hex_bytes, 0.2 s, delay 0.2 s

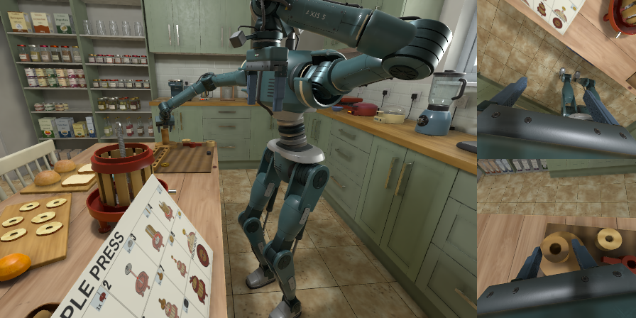R -474 366 1468, -26 76 59, 92 0 40, 59. L 62 71 579, 0 100 0, -44 0 90, 110. Base. Camera 490, 1 35 93, 100 -2 0

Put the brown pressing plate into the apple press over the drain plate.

800800800800800800D85800800800800800800000800800800
